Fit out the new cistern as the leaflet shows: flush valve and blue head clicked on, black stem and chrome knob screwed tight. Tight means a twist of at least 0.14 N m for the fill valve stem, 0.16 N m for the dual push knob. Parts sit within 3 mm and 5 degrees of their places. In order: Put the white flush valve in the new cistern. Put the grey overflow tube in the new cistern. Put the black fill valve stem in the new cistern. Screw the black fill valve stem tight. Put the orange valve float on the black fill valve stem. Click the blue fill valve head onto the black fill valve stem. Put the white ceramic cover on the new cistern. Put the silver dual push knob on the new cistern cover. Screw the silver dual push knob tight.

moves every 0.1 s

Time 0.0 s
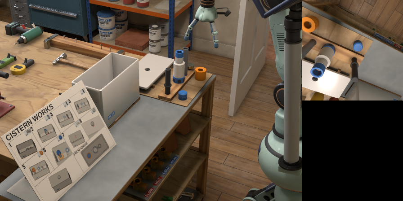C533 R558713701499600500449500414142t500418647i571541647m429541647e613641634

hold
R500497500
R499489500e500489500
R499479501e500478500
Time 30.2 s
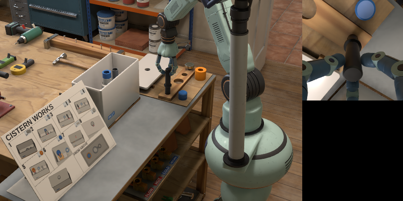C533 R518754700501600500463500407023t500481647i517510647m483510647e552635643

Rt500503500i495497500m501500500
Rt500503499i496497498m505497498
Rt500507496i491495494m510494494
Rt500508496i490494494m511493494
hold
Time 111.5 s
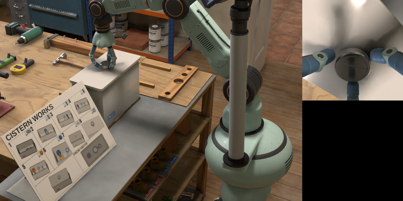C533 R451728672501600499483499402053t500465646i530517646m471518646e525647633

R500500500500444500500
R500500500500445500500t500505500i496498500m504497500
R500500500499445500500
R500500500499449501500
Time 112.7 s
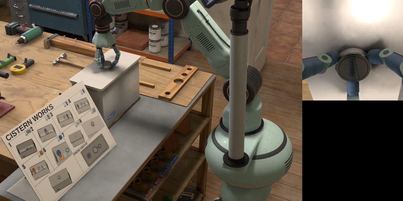C533 R450728672501600499538499408042t500471646i527515646m476515646e525647633

R501500501501555500500i489494496m509494496
R501500500500555499500
R501500500500555499500
R500500500501555499500
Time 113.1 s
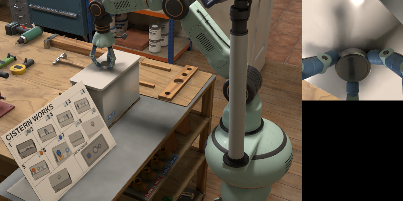C533 R451728672501600499459499409042t500471646i526515646m475514646e525647633

R501499500501556500500
R501499500501555500500
R501500500501555499500
R500500499501555499500
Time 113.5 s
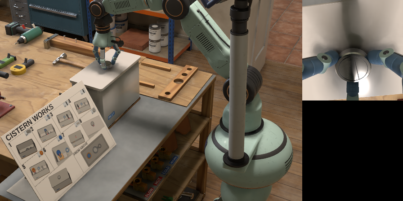C533 R451728672501600499405501469042t500471646i526515646m475514646e525647633

R500499499501555500500
R500499499501556500500
R500500499500555500500
R500500499500555500500
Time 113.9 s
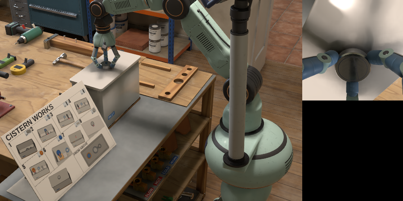C533 R451728672501600499413501549042t500471646i526515646m475514646e525646633

R500499499501555499500
R500499499501555499500
R500500499501556500500
R500500500501556500500
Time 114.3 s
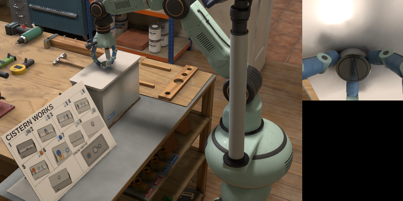C533 R451728672501600499477501597042t500471646i526515646m475514646e526646633

R499499500500556499500
R499499500500555499500
R499500499501555500500
R499500499501555500500
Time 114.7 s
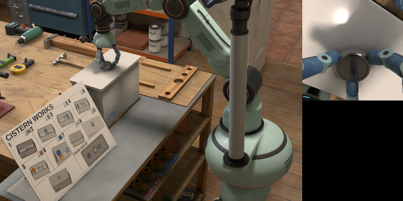C533 R451728671501600499557501582042t500471646i526515646m475514646e525646633

R499499500501555499500i491493497
R499499500501555499500
R500500500501555500500
R500500500501556500500
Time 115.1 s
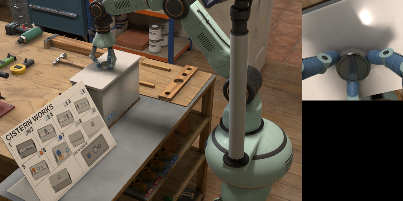C533 R451729671501600499599500514043t500471646i526515646m475515646e525646633

R499500500501551499500t500506498i493495497m507496497
R499499501500532500500t500502499i497498499m502499499
R500499501500509500500t500499500i501501500m499500500
R501499500500479500500t500496500i502502500m497501500
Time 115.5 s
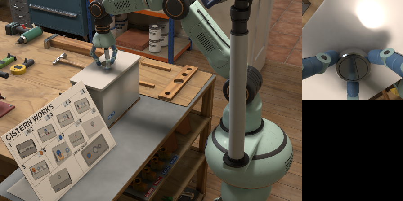C533 R451728672501600499598499481045t500470646i527516646m474515646e525647633

R500500500499456500500i503502500
R500500500499446500500i502501500
R500501500499446500500i501500500m499501500
R500500500499445501500t500499500m498501500
